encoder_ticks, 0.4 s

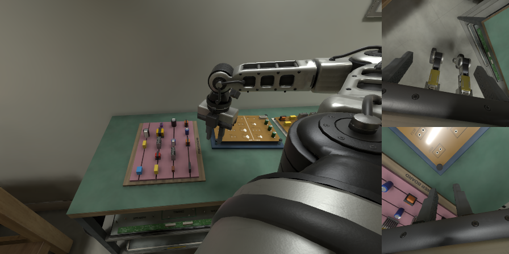R joints 82 99 -92 121 -94 81 -75, 295 -428 894, 0 0 -100, -99 -14 0, 28. L joints 105 37 -91 111 -76 93 -105, 388 113 1022, 0 0 -100, 0 -100 0, 110. Torso joints 394. Base. Head -50 40. Camera 95 -66 1277, 49 -59 -64, -77 -64 0
2977,3170,1005,3426,976,2968,1192,28,3242,2467,1009,3312,1182,3105,848,110,394,0,0,2048,1478,2499

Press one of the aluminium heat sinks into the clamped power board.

2962,2944,1030,3394,954,2990,1091,28,3242,2467,1009,3312,1182,3105,848,110,394,0,0,2048,1478,2499
